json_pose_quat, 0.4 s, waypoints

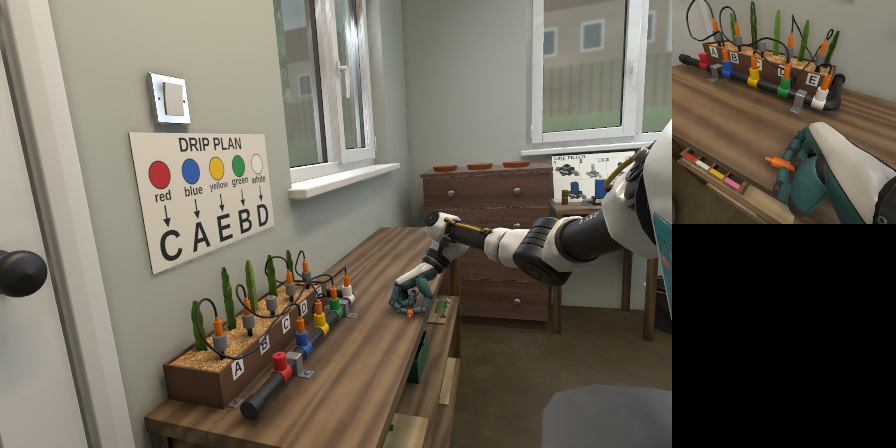R 493 -548 -2, -11 47 -88, 97 24 0, 1, tips 18 35 106, 18 57 108, 7 43 66, -10 41 59, -21 40 53. Base. Camera 191 327 409, 48 -86 -18, -88 -47 -8
{"arm": {"position": [0.493, -0.548, -0.002], "rotation": [0.196, -0.599, -0.761, -0.153], "gripper": 0.001, "thumb": [0.018, 0.035, 0.106], "index": [0.018, 0.057, 0.108], "middle": [0.007, 0.043, 0.066], "ring": [-0.010, 0.041, 0.059], "little": [-0.021, 0.040, 0.053]}, "base": [0.000, 0.000, 0.000]}

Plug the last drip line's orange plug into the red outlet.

{"arm": {"position": [0.495, -0.536, 0.029], "rotation": [0.176, -0.581, -0.780, -0.153], "gripper": 0.000, "thumb": [0.019, 0.046, 0.100], "index": [0.021, 0.044, 0.101], "middle": [0.007, 0.044, 0.064], "ring": [-0.010, 0.041, 0.057], "little": [-0.021, 0.041, 0.051]}}
